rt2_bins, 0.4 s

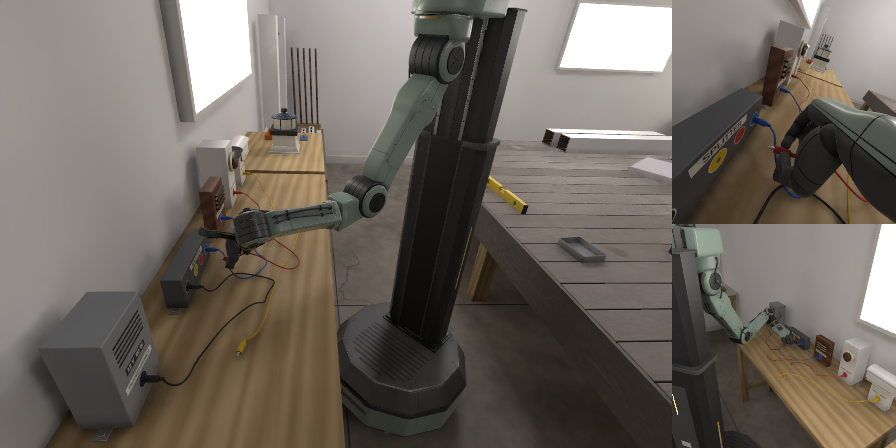R 613 -233 41, 17 -33 -93, -66 -74 14, 0, tips 21 41 129, 25 66 131, 8 54 76, -13 52 68. Base. Camera 989 546 627, -62 -61 -49, -71 70 4

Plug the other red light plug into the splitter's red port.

0 142 118 127 130 128 121 255 128 128 128 128 128 128 128 128 128 128 128 128 128 128 128
